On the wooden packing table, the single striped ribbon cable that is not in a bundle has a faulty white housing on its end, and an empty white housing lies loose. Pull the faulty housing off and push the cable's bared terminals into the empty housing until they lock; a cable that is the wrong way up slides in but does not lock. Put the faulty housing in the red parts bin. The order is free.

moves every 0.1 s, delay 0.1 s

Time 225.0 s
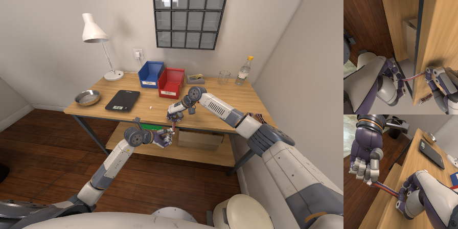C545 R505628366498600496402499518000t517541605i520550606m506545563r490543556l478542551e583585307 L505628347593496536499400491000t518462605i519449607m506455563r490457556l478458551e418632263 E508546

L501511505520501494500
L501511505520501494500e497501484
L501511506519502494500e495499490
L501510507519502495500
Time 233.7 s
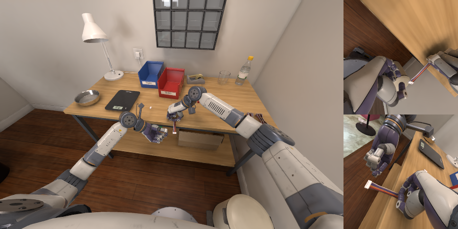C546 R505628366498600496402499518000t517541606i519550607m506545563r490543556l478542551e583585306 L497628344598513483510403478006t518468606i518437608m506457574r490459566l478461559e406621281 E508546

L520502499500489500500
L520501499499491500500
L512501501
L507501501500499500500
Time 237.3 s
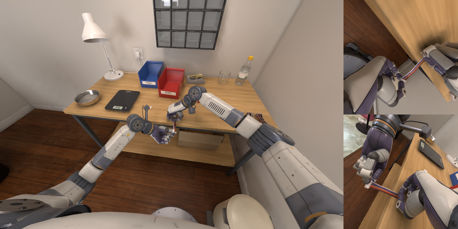C546 R505627366498600496402499518000t517541606i519550607m506545563r490543556l478542551e583585306 L507628343599513494512403479000t518464606i519448607m507456567r490460560l479460554e413624280 E508546

Lt500502500
Lt500499499i499496500m500500502r500500502l501500502
Li499496500m500500504l501501502
Lt500498500m500500505r500500502l500501504
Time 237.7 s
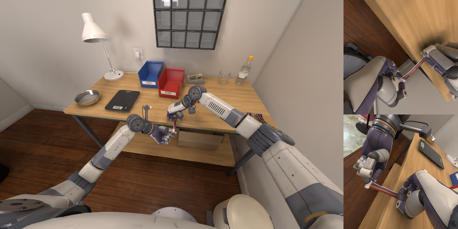C546 R505627366498600496402499518000t517541606i519550607m506545563r490543556l478542551e583585306 L507628343599513494512403479001t518466606i519444607m507456569r490460562l479460555e413624280 E508546

Lm500501503r500500502l500501502
Lm499500502r500500502l500500502
Lm499500502r500500502l500500502
R500509500 L500501503r500500502
R500510499 L500501505m500500501
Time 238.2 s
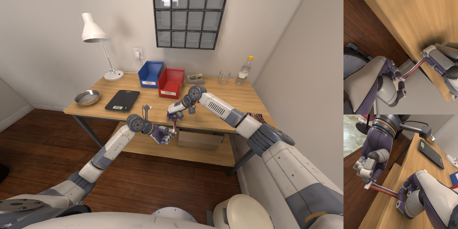C546 R505627366498600496402499518000t517541606i519550607m506545563r490543556l478542551e583585306 L507628343599513494512403479001t518465606i518441607m506456573r490460564l479461559e413624280 E508546

R500511499 L501501507
R500512498 L501501508
R500513498 L501501507
L500501504
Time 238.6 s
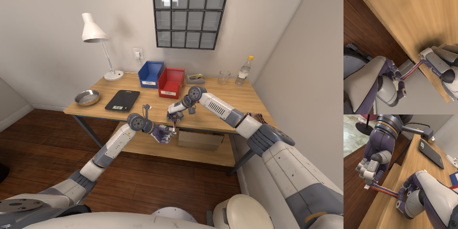C546 R505627366498600496402498518000t517541605i519550607m506545563r490543556l478542551e583585306 L507628346599513494512403479001t518465606i518441607m506457574r490460566l479461560e414624282 E508546

hold
hold
Lt500496500i501504500
hold
Li500504500
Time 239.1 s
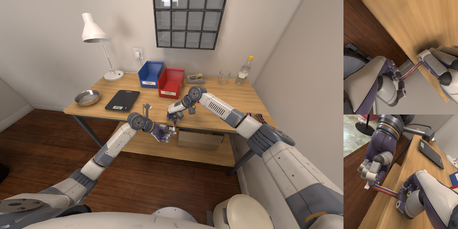C546 R505627366497600496402498518000t517541605i519550607m506545563r490543556l478542551e583585306 L507628346599513494512403479000t518463606i519443608m506457574r490460566l479461560e414624282 E508546

Lt500498500i500504500
Li500504500
Lt500501500i500501500
Lt500499498i500502498m500500499r500499499l500500499
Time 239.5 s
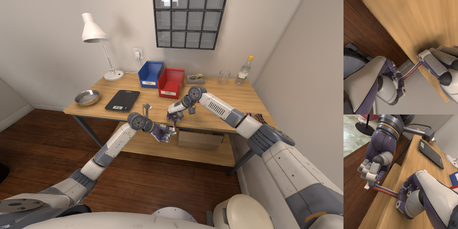C546 R505627366498600496402498518000t517541605i519550607m506545563r490543556l478542551e583585306 L507628346599513494512403479000t518461607i519446608m506457574r490460566l479461560e414624282 E508546

Lt500496497i501504497m500500497r500500497l501500497
Lt500494496i501505496
Li501505497m500500497r500500497l501499497
Lt501494497i501505497m500500497r500500497l501499497
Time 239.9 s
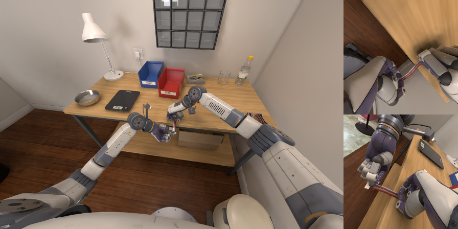C546 R505627366497600496402498518000t517541605i519550607m506545563r490543556l478542551e583585306 L507628346599513494512403479000t518461605i519447607m506456572r491460563l479461557e414624282 E508546

Lt501495498i501504498m500500498r500500498l500500498
Lt500498499i500501499m500500501r500500501l500501501
Lt500501500i500499500
Lt500504500i500497500r500500502
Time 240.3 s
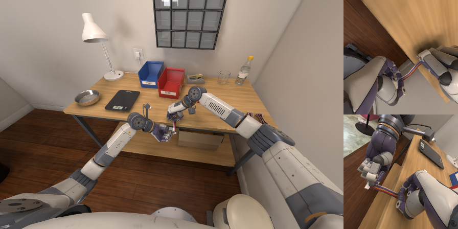C546 R505627366498600496402498518000t517541605i519550607m506545563r490543556l478542551e583585306 L507628346599513494512403479000t518461605i519446607m506457570r491460562l479461556e414624282 E508546

Li500497500
hold
Lt500501500i499497500m500500502r500500501l500500501
Lt500500501r500500502
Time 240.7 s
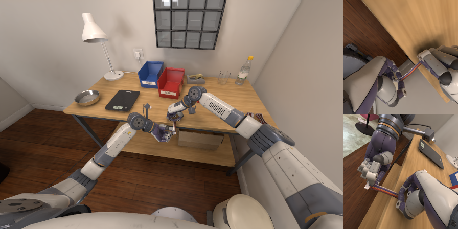C546 R505627366498600496402498518000t517541605i519550607m506545563r490543556l478542551e583585306 L507628346599513494512403479000t518464605i519443607m506456571r491460563l479461557e414624282 E508546

Lt500500501m500500502l500500502
Li500499501m500500502r499500502
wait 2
L500500503
L501500505
L501500505
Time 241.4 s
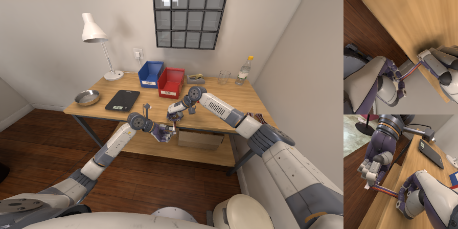C546 R505627366498600496402498518000t517541605i519550607m506545563r490543556l478542551e583585306 L507628346599513494512403479001t518465606i518441608m506457574r490460566l479461559e414624283 E508546

hold
hold
hold
Lt499496500i500505500
hold
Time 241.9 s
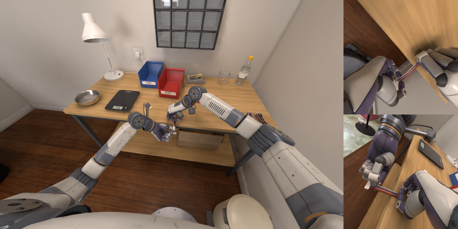C546 R505627366498600496402498518000t517541605i519550607m506545563r490543556l478542551e583585306 L508627347599513494512403479001t518465606i518441608m506457574r490460566l479461559e414624283 E508546

Lt500496500i501505500
Li501505500
Lt500497500
Lt500501499i500501499
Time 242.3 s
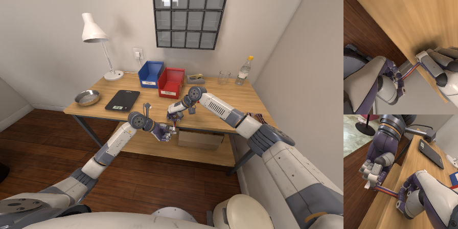C546 R505627366498600496402498518000t517541605i519550607m506545563r490543556l478542551e583585306 L508627347599513494512403479000t517461607i519446609m506457574r490460566l479461559e414624283 E508546

Lt500498497i500503497m500500498r500499499l500499499
Lt501495496i501505496m500500497r500500497l501500497
Li501506496m500500497
Lt501494497m500500497r500500497l501499497
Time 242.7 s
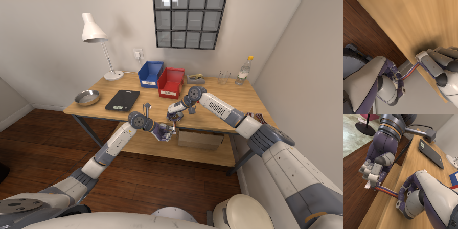C546 R505627366497600496402498518000t517541605i519550607m506545563r490543556l478542551e583585306 L508627347599513494512403479000t518461605i519447607m506456572r490460564l479461557e414624283 E508546

Li501506497m500500497r500500497l501499497
Lm500500497
Lm500500497r500500497l500500498
Lm500500497r500499497l500500498
R500515499
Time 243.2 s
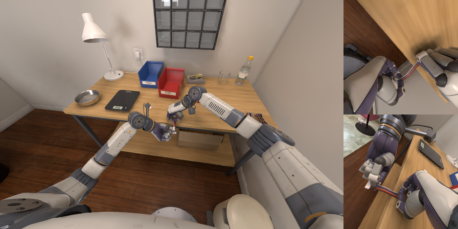C546 R505627366498600496402498518000t517541605i519550607m506545563r490543556l478542551e583585306 L508627347599513494512403479000t518461606i519448608m507456568r490460560l479460554e414624283 E508546

R501516500 Lm500500497r500499498l500499498
R501517500
hold
Lm500499498r500499499l500499499
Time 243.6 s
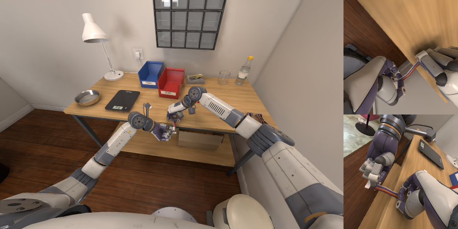C545 R505627367497600496402498518000t517541605i520550606m506545563r490543556l478542551e583585307 L508627348599513494512403479000t518461606i519448608m507456564r490459557l478459552e414624284 E508546

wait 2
L499505502507500499500t501491495i502508495r499498499
L499508502514500498500t501490495i502509494
L499510503517500497500i502510494
L500509503517499497500
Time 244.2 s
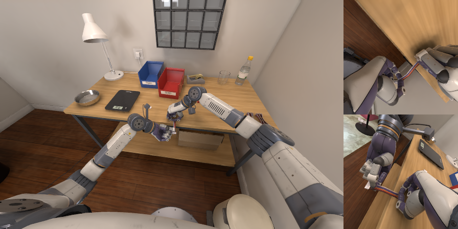C545 R505627367497600496402498518000t517541605i520550606m506545563r490543556l478542551e583585307 L508628348599513495510405470000t518461606i519448608m507455563r490457556l478458551e413625281 E508546

L500510504518499498500e499507478
L500510504518499498500t501490494e500507479
L500509505518500497500e500506481
L500509506518500497500
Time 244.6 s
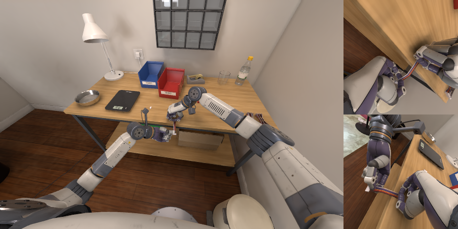C545 R505628367497600496402498518000t517541605i520550606m506545563r490543556l478542551e583586307 L508632349599510498507415448000t518460606i519448608m507455563r490457556l478458551e412627273 E508546

L500509507517499497500
L501509507517499498500
L501508507518499498500
L501508507518500497500
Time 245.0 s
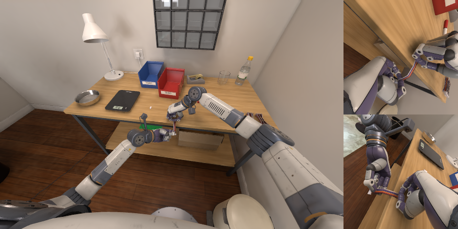C545 R505628367497600496402498518000t517541605i520550606m506545563r490543556l478542551e583585307 L508634351600506500504430429000t518460606i519448608m507455563r490457556l478458551e412629267 E508546

L501508508517500497500
L501507508516500497500
L501507505510499498500
L501506502
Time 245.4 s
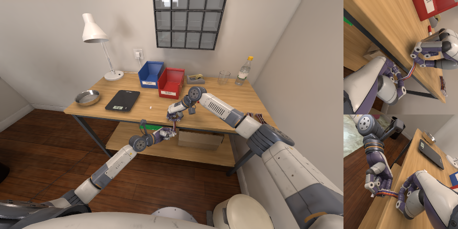C545 R505628367497600496402498518000t517541605i520550606m506545563r490543556l478542551e583585307 L508636353600503501502447415000t518460606i519448608m507455563r490457556l478458551e411628266 E508546

L501507499500500500500
L501508498
L501509497
L501510496
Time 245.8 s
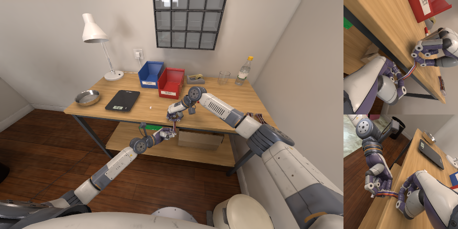C545 R505628367497600496402498518000t517541605i520550606m506545563r490543556l478542551e583585307 L508637353600502502502454411000t518460606i519448608m507455563r490457556l478458551e410628265 E508546

L501511496
L502512495
hold
hold
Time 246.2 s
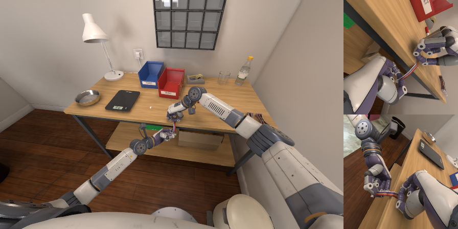C545 R505628367497600496402498518000t517541605i520550606m506545563r490543556l478542551e583586307 L508639352600501502502454411000t520460606i519448608m507455563r490457556l478458551e410628265 E508546

hold
L502511496t498488493i502512491
L502513494i502513491
L502515493t499487492
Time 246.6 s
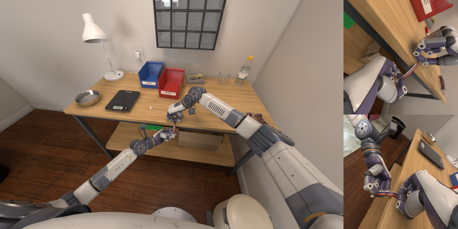C545 R505628367498600496402498518000t517541605i520550606m506545563r490543556l478542551e583586307 L508639352600501502502454411000t520460606i520447608m507455563r490457556l478458551e410628264 E508546

L502516492i502513491
L502516492
L502517492
hold
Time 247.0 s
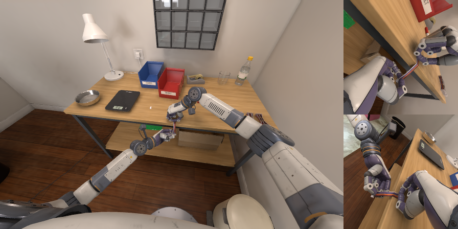C545 R505628367498600496402498518000t517541605i520550606m506545563r490543556l478542551e583586307 L508639352600501502502455411000t520460606i520447608m507455563r490457556l478458551e410628264 E508546

hold
L502518491t500486490i503516489
L502519490t500484489i503517488
L502520489
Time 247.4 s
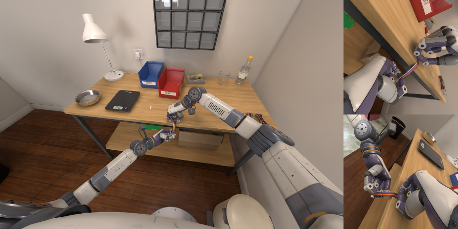C545 R505628367498600496402498518000t517541605i520550606m506545563r490543556l478542551e583586307 L508639352600501502502455411000t520460606i520447608m507455563r490457556l478458551e410628264 E508546

L502521488
L502522488
L502523488
hold
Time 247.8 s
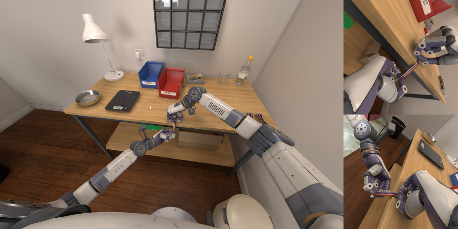C545 R505628367498600496402498518000t517541605i520550606m506545563r490543556l478542551e583586307 L508639352600500503503456410000t521459606i519447608m507455563r490457556l478458551e410628264 E508546

L502524487
hold
hold
L502524487
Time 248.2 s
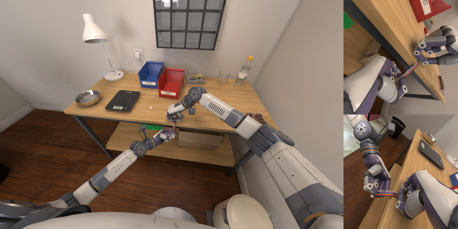C545 R505628367498600496402498518000t517541605i520550606m506545563r490543556l478542551e583586307 L508639352600500503503456410000t521459606i519446608m507455563r490457556l478458551e409628264 E508546

L502525486
L502526486
L502527485
L502528485
hold
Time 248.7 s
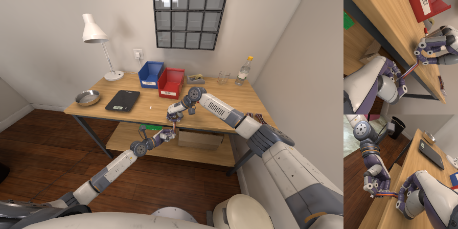C545 R505628367498600496402498518000t517541605i520550606m506545563r490543556l478542551e583586307 L508639352600500503503456410000t521459605i520446609m507455563r490457556l478458551e409628264 E508546

L502529484
hold
hold
L503539477t499484489i504519486
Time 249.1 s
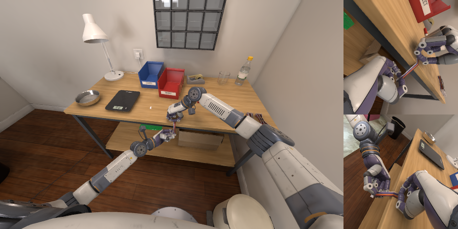C545 R505628367498600496402498518000t517541605i520550606m506545563r490543556l478542551e583586307 L508639352600500503503456410000t522459605i520446609m507455563r490457556l478458551e409628264 E508546

L503548471
R500503503499500500500 L500502503499500500500
L496472522504496495500t499484489i503516488
R500503503 Li504516488
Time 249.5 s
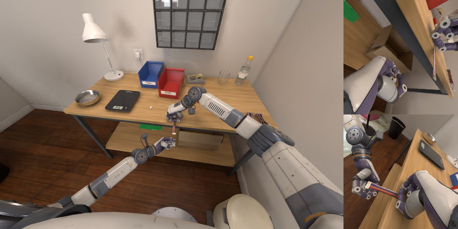C545 R505627366497600496402498518000t517541605i520550606m506545563r490543556l478542551e583586307 L509650344600503500502453412000t521457605i519450607m507455563r490457556l478458551e408628262 E508546

R500503500500500500500
Lt499485490i503515489
hold
L501502500t499485489
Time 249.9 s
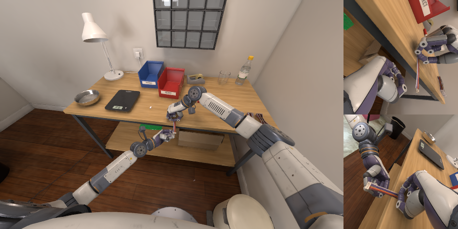C546 R505627366498600496402498518000t517541606i519550607m506545563r490543556l478542551e583585306 L508639351600499504503457410000t521457605i519450607m507455563r490457556l478458551e409628263 E508546

Lt499486489i503514488
hold
Lt500486488i504514488
Lt499488489i503512489m500499499l500499500
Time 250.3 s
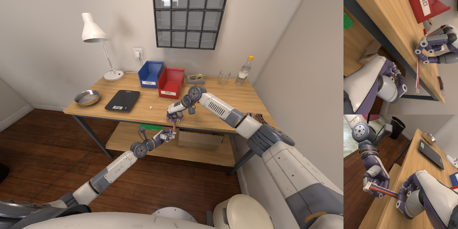C546 R505627366498600496402498518000t517541606i519550607m506545563r490543556l478542551e583585306 L508640351600499504503457410000t521457605i520449607m507455563r490457556l478458551e409628263 E508546

Lt498493493i502508493m500499498r500499498l500499498
Lt497498496i501503497m500499497
Lt497503499i500498500r500499498l500499498
Lt497504500i500497501m500500501r500500501l500500501
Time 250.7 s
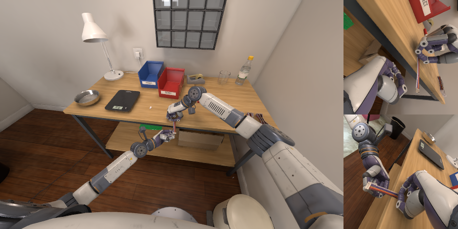C546 R505627366497600496402498518000t517541606i519550607m506545563r490543556l478542551e583585306 L508640351600499504503457410000t521458604i519449606m507454561r490456554l478457549e409628263 E508546

R501504501 L491503501500502502500t498504501i500496501m500501503r500501501
L474506500501504506500t499509503i499490502m500501505r500501503l501501503
R500505504 L458505499501505507500t499514502i498484501m500503508r500504506l502503508
R501505509 L453497496500504504500t499514501i498484501m500501507r500504508l501503506
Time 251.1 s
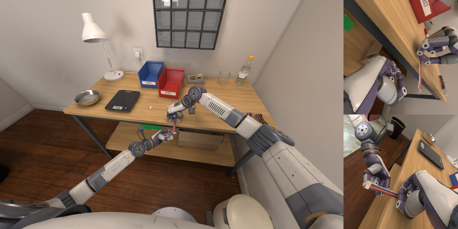C546 R505627366497600496402498518000t517541606i519550607m506545563r490543556l478542551e583585306 L506640351600500502502457410000t518462604i519445607m507455562r490457555l477457550e404625265 E508546

R501505515 L454488493500501500500i498491500m500502508r500502508e465475487
R501505519 L456482491500499498500t499503500m499500506l500500502e473481476
R501504522 L458478489499498496500i500501499r500499503
R502504523 L460475490499497494500l500500502
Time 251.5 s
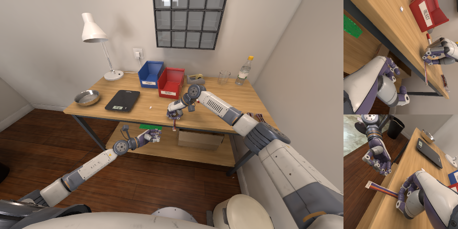C546 R505627371497600496402498518000t517541606i519550607m506545563r490543556l478542551e579584308 L485637348600505499501458409019t517477606i517429608m507457573r490460565l478460557e388614261 E508546

R502505522 L462474491499496494500t500499500
R501505519 L463471492499496494500i500501500
R501505514 L465469493500497494500l501500501
R501505509 L467466496500497494500
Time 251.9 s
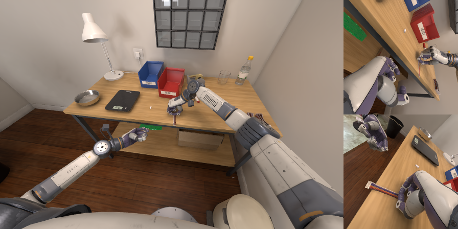C546 R505627379497600496402498518000t517541606i519550607m506545563r490543556l478542551e572581311 L469626344600497505503456410018t517476606i517430608m506457574r490460566l478460558e381607249 E508546

R501500505498499500500 L470463499499497495500t500499501i500501500
R502490504495497500500 L474460502499497495500
R501484503492496500500 L479463504500498496500t500499500
R500485501492495500500 L484468505500498497500
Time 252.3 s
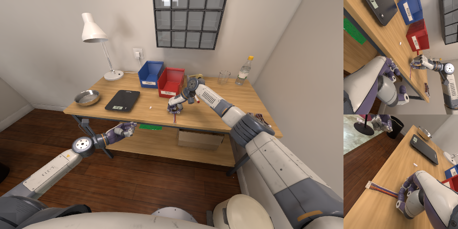C546 R506626381497600492401499516000t517542606i519550607m506545563r490543556l478542551e567578312 L457610343599490509504455411016t517475607i517431608m506457574r490460566l479460559e376600242 E508546

R500493501492495500500i505481484 L489473505500499497500
R501496501492496500500 L491475506
R501497500494497500500 L490473506500499498500
L489471506500498498500
